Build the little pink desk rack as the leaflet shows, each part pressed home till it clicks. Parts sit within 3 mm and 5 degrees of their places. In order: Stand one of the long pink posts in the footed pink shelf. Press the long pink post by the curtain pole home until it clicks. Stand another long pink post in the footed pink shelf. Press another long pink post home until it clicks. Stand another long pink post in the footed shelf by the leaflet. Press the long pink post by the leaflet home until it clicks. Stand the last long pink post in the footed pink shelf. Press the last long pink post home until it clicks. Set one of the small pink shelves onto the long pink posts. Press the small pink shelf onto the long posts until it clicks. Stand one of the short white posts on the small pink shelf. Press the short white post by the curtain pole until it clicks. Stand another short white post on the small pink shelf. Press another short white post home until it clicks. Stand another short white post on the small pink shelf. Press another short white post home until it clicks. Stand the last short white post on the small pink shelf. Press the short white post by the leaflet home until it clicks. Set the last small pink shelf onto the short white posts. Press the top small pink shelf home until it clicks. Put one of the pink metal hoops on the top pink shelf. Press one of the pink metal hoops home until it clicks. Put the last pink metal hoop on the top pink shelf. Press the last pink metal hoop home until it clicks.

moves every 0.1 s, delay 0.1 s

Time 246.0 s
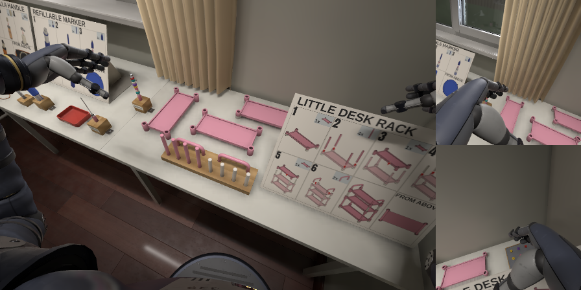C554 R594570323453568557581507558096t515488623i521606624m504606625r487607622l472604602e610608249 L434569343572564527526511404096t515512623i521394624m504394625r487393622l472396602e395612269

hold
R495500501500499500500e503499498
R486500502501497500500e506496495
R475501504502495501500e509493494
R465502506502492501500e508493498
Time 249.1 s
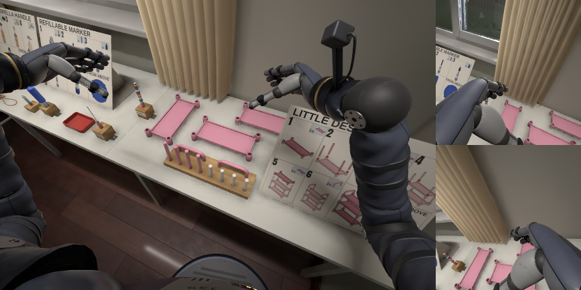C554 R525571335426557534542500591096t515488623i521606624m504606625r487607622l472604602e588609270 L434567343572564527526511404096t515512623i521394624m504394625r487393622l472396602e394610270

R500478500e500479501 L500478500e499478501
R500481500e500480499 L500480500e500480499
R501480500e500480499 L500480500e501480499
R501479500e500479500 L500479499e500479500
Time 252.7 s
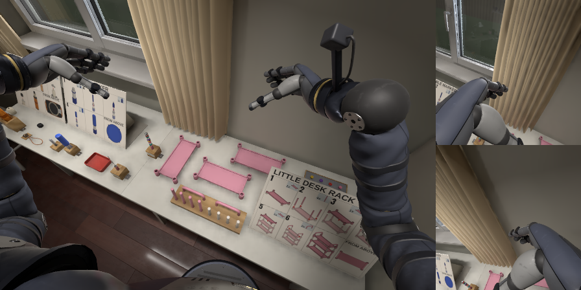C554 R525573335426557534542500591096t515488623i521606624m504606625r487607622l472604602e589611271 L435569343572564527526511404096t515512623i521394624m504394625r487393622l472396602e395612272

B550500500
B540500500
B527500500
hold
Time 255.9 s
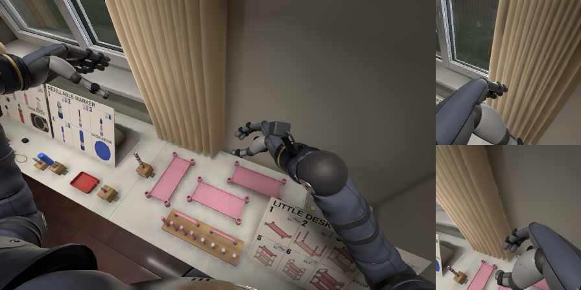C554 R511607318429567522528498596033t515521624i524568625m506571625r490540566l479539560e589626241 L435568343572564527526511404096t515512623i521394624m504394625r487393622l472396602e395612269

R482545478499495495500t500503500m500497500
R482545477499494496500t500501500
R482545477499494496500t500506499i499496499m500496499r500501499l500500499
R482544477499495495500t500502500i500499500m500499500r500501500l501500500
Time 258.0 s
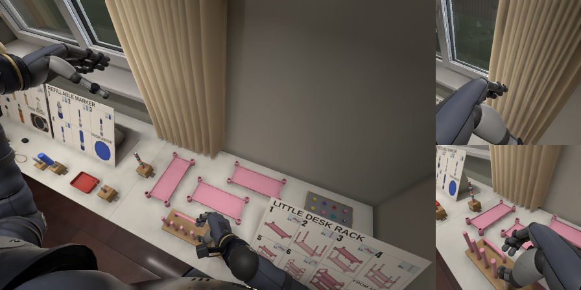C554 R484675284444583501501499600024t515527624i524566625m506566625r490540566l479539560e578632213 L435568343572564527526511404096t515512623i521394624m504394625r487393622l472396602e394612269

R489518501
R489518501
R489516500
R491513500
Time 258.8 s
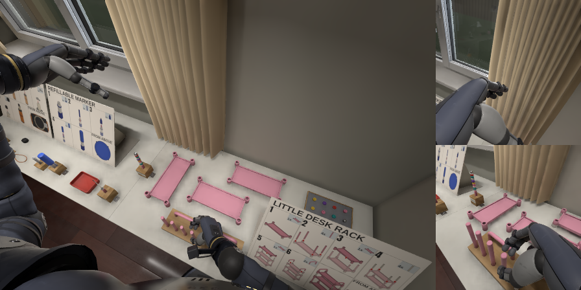C554 R478685284444583500501500600024t515527624i524566625m506566625r490540566l479539560e571634213 L435568343572564527526511404096t515512623i521394624m504394625r487393622l472396602e395612269

Rt500506500i500495500m500495500
Rm500495500
Rt500505500i500495500m500495500
Rt500505500i500495500m500495500
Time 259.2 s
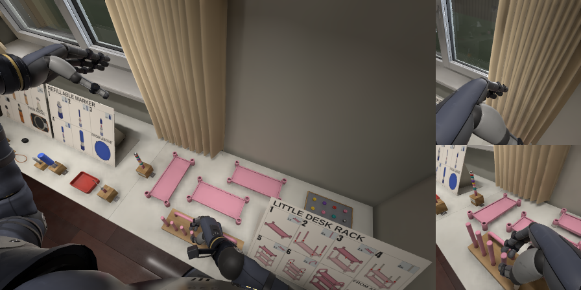C554 R478685284444583500501500600013t515533625i524561625m506560626r490540566l479539560e571634213 L435568343572564527526511404096t515512623i521394624m504394625r487393622l472396602e395612269

Rt500505500i500495500m500495500
Rt500505500i500495500m500495500
Rt500500499i500500499m500495500
Rt500504499i499498499m500499499
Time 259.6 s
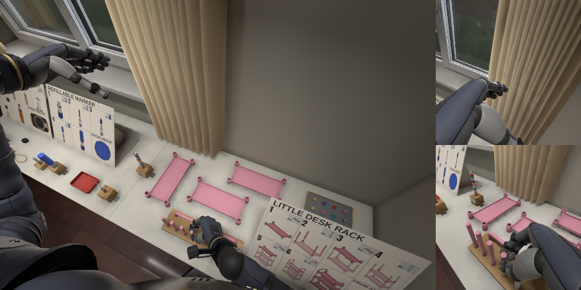C554 R478685284444583500501500600006t515535625i524558626m506555626r490540566l479539560e571634213 L435568343572564527526511404096t515512623i521394624m504394625r487393622l472396602e395612269

Rt501509497i499496498m500498498r500500499l500500499
Rt501513497i499494499m500497498r500500497l500500497
Rt501511497m500496498
Rm500495498r500500497l501500497
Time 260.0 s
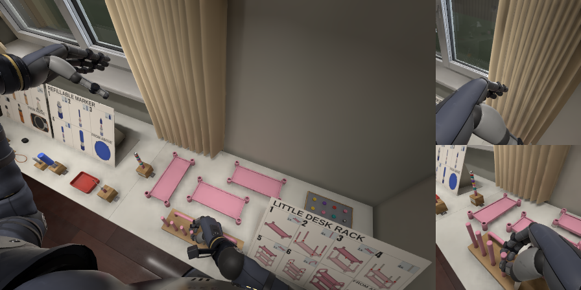C554 R478685284444583500501500600005t515537625i524558626m506556626r490540564l479539557e571634213 L435568343572564527526511404096t515512623i521394624m504394625r487393622l472396602e395612269

Rt501509497r500500497l501501497
hold
R500498500r500500497l500500498
R500490500r500500497l500500498e504499503
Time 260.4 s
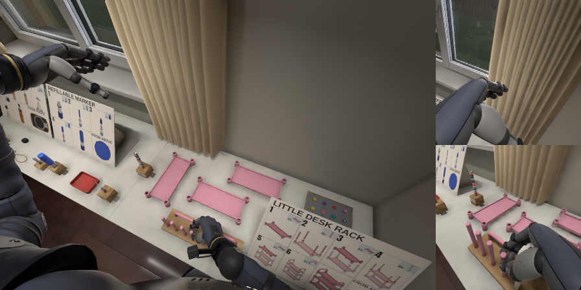C554 R478684284444583500501500600005t515537625i524558626m506555626r490540560l479540555e571634213 L435568343572564527526511404096t515512623i521394624m504394625r487393622l472396602e395612269

R500480500e506499503
R501472500500501500500e504499500
R501467501500503500500r500501498l500501498e500500498
R505467508500509500500e493501494
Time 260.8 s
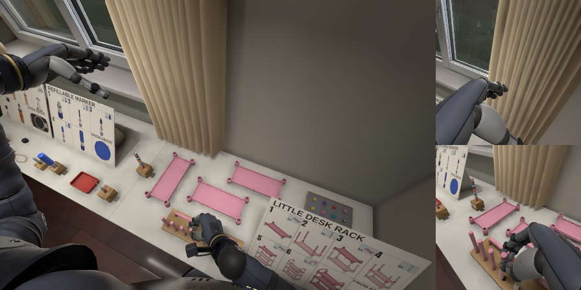C554 R479675284444583501502500600004t515537625i524558626m506555626r490540558l479540553e572634214 L435569343572564527526511404096t515512623i521394624m504394625r487393622l472396602e395612269

R510471517500514499500e485502493
R517483531500517498500t502510497r499501499l500501499e484503500
R523494543500518498500t502511496i498493497m499495497r499502499e485503510
R526500548500518499500t502510497e485503515
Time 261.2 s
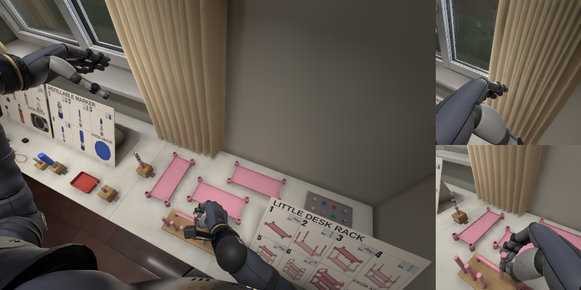C554 R486666298447584514526500597004t515537625i524558626m506555625r490542556l478541551e566635214 L435568343572564527526511404096t515512623i521394624m504394625r487393622l472396602e395612269

R527500548500517499500t502509497i499494498m500496498e484503517
R527500548500517498500t502511497r500501500e483502520
R526500548500518498500t502510497e482501523
R526500547500518498500t502511496i498493497e483500527
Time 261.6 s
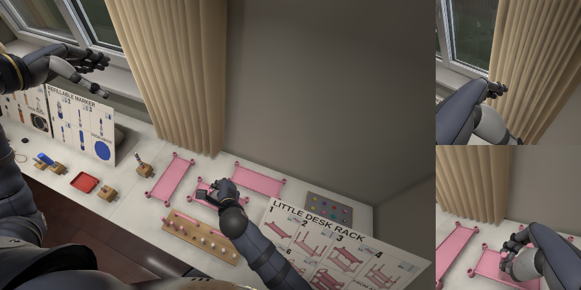C554 R496666316453585525547500588004t515537624i524558626m507554625r490543556l478541551e561635220 L435568343572564527526511404096t515512623i521394624m504394625r487393622l472396602e394612269

R526500547500518498500t502512496i498492497m499495497e492498535
R526499548500518498500t502513496e493495538
R527499549500518498500e489493537
R525500548500517499500e495490543
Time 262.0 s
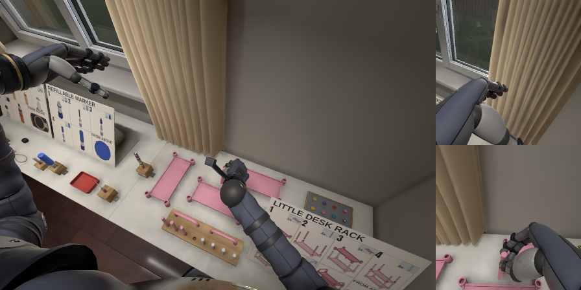C554 R508666337463586536569499573003t515537624i524558626m506553624r490543556l478541551e556634234 L435568343572564527526511404096t515512623i521394624m504394625r487393622l472396602e394612269

R525500547500517498500e504485551
R526500548500518498500i498490497m500500501e507479555
R525501546500518498500e504474554
R519508536500516499500t503512496i497489496e499475544
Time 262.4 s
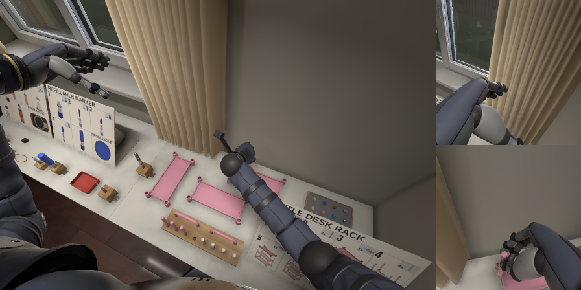C554 R519666358476586544585497552001t515539624i525558626m506550623r490543556l478541551e556628255 L435568343572564527526511404096t515512623i521394624m504394625r487393622l472396602e395612269

R512516523500513499500e494479532
R506520510500508499500e494486520
R502517502e498492511
R500510499e500497504
